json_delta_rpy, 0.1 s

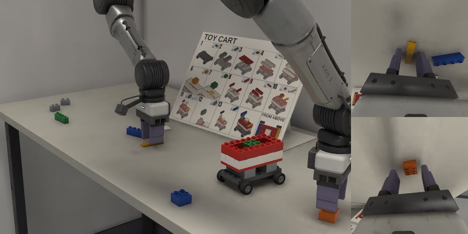R 497 -178 45, 0 0 -100, -30 -95 0, 52. L 46 146 24, 0 0 -100, -68 74 0, 36. Base. Camera 404 -1137 488, -21 93 -29, 97 22 0

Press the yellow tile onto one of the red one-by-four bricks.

{"left": {"position": {"x": 0.1, "y": -0.1, "z": -3.2}}}
